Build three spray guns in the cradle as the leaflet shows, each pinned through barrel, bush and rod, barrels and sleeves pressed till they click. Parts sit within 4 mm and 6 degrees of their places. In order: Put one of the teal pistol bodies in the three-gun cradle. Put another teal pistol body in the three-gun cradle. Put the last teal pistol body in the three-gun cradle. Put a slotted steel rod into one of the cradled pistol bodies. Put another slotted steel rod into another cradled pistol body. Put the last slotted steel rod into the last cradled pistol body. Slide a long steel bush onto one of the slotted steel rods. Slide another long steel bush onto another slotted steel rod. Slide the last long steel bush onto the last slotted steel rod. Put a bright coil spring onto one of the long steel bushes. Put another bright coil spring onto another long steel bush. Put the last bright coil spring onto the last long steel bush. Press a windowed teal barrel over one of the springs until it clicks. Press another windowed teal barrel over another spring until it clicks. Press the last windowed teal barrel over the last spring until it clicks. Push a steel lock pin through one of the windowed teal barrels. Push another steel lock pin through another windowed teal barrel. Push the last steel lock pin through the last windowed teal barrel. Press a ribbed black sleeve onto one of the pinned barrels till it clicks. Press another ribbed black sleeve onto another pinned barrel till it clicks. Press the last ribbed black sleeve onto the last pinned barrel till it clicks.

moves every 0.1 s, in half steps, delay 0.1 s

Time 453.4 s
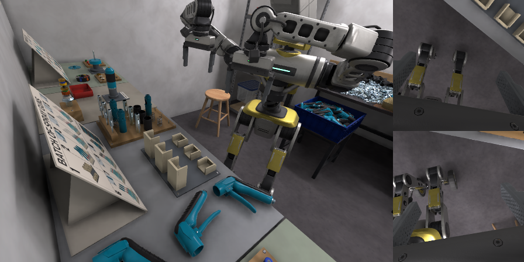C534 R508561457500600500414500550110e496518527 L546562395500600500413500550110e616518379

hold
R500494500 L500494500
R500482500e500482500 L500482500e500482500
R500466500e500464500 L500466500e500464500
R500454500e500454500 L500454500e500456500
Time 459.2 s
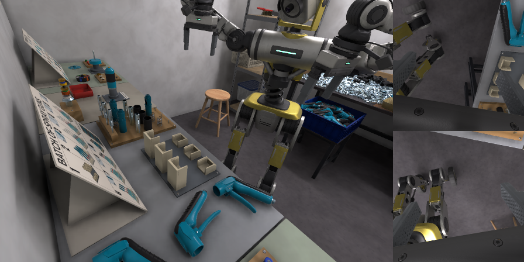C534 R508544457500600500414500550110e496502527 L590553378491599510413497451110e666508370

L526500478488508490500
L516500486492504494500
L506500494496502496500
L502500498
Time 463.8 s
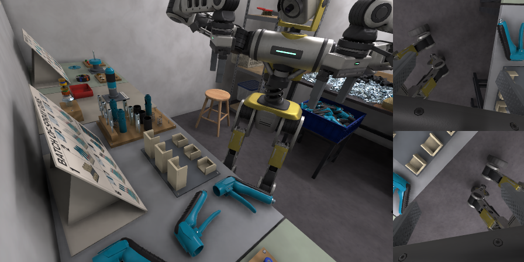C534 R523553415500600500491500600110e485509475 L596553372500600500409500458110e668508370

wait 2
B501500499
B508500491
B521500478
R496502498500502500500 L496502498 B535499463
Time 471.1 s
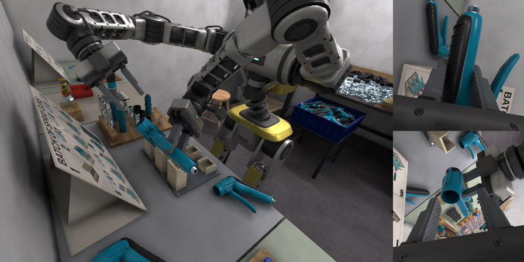C534 R467556360566571477571450550051e464525436 L493577338467548418455416469031e543500344

L472464510486520500500
L486482504496506500500
L494494502
hold
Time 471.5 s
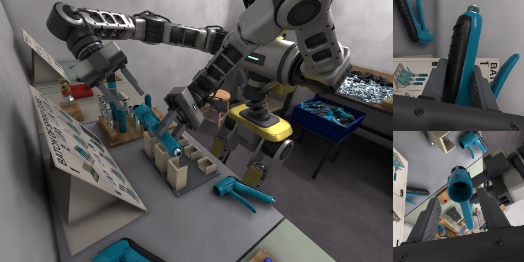C534 R467556360566571477571450550051e464525436 L488570340455540420450414485031e544495348

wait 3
L502500500
hold
L502500500
hold
hold
R510510498498502500500
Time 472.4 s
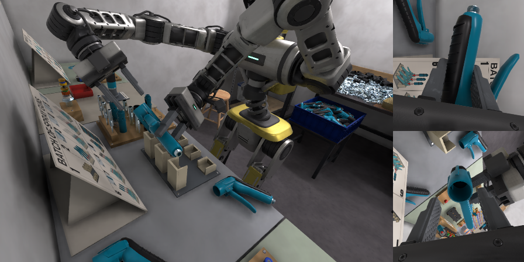C534 R467556360566571477571450550051e464525436 L488570340455540420450414485031e544495348

R524522494496504500500
R536534490
R542542486498502500500
R536540486
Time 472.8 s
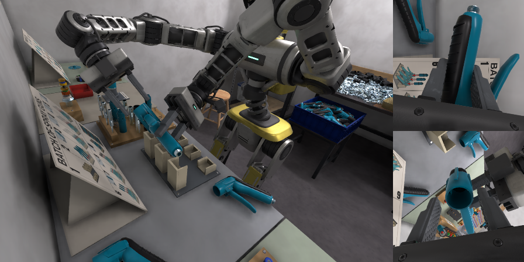C534 R472560359566571474572451549051e462526440 L488570340455540420450414485031e544495348

R524528492
R514514496
hold
hold
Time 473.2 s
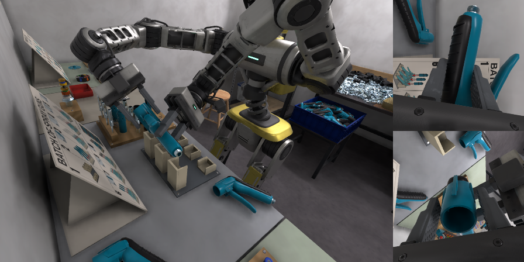C534 R478567357565571474572451549051e461529440 L488570340455540420450414485031e544495348

R498500500500500500474
hold
hold
hold
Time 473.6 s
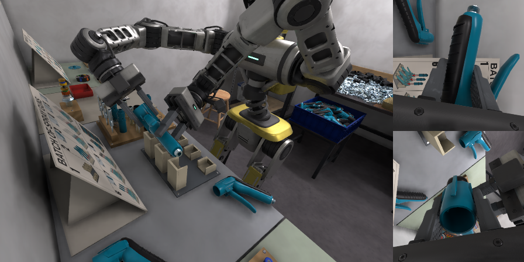C534 R478567357566571474572451549038e461530440 L488570340455539420451414485031e544495348

hold
hold
L500500502500500500517
hold
hold
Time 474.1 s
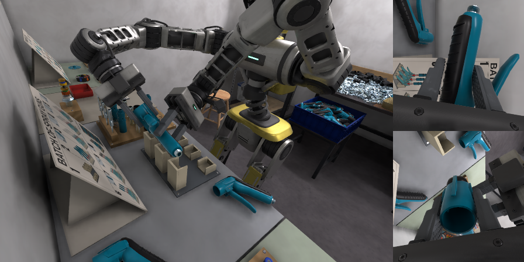C534 R478567357566571474572451549038e461530440 L488570340455539420451414485037e544495348

hold
L504496506
L512490520
L526468524
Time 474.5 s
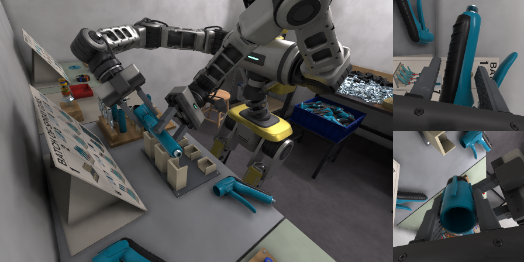C534 R478567357565571474572451549038e461529440 L489570341455539420451414485048e544495348

L542440516
L554416494e576436485
L558402472502500498500e608432471
R504502500498494502500 L546428444516498496500e626460443
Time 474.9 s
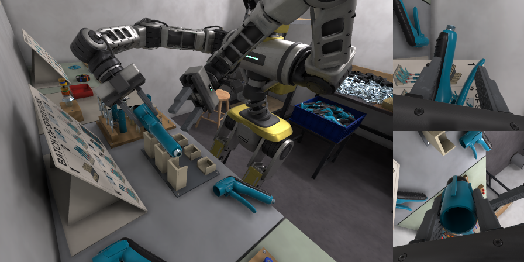C534 R477567357565571474572451549038e461529440 L498555343455540420451414485048e554485348

R510506502496484508500 L525480414540492494500e625508411
R518512504490466516500 L505528396558490492500e605560389
R528520508484442526500 L491558394564490489500e577598389
R536528512482426534500 L485572396566488489500e551606412
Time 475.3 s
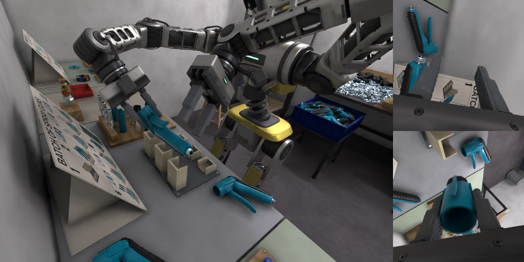C534 R480568357564574480568458560038e462529438 L503551327460562432448424461048e580486330

R538530512480416538500 L485574398566488489500
R536528510478416538500 L485568406564490489500
R534526510480420534500e518480478 L485560414560492490500
R530526508482426532500e516476482 L483558422554492492500
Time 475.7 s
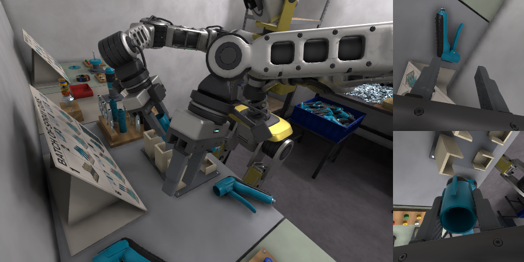C534 R489576360542591503520487597038e467527431 L500569302473592473449462423048e586506316

R528524504482430530500e512482490 L482562438546492494500
R526520504482434528500 L480564452540494494500
R524526504484436528500 L478574470532496496500
R526540502484436530500 L472594502518498498500
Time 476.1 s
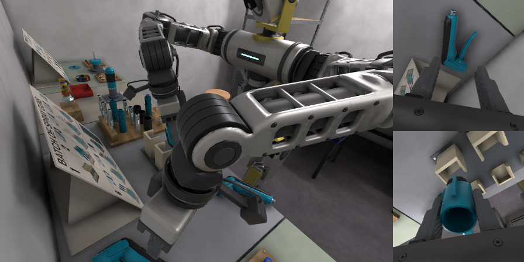C534 R494580361520598507475498597038e470522428 L496581290478598502452491413048e576519314

R524550500486444524500 L468610528
R514542500492468512500 L466610538
R504530500 L472594536
R500514500500500500500 L480566526500498500500
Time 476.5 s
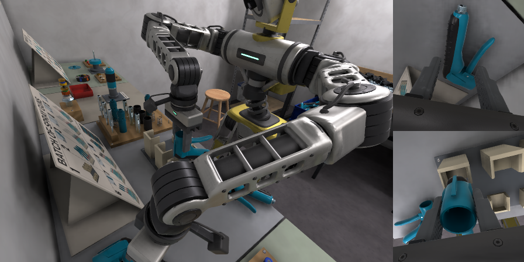C534 R499590361500600501440500580038e471523426 L489606295479597510452499412048e566532315

L488538514
L494514506
L500502502
hold
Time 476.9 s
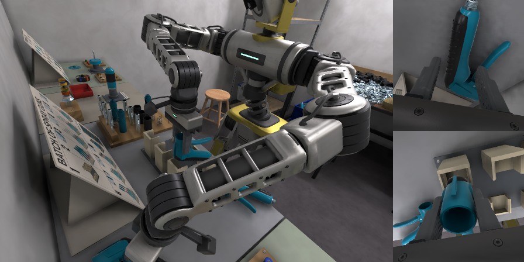C534 R499592361500600501440500580038e471524426 L487613298479597510453499412048e562537317

hold
hold
R502514500 L502512498498498500500
R502528498500500498500 L504528498498496500500
R502536498 L500546502500496500500
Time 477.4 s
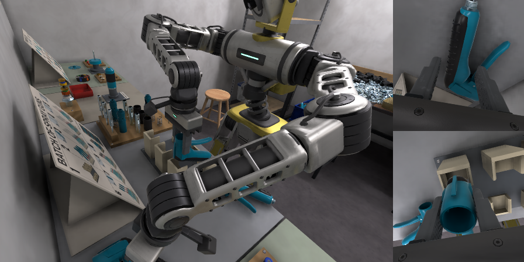C534 R499593361500600501440500580038e471525426 L487614298479597510454499411048e562538317

R500538500 L494556504
R502532500 L492550504
R502522500 L492534502
R500512500 L496516502
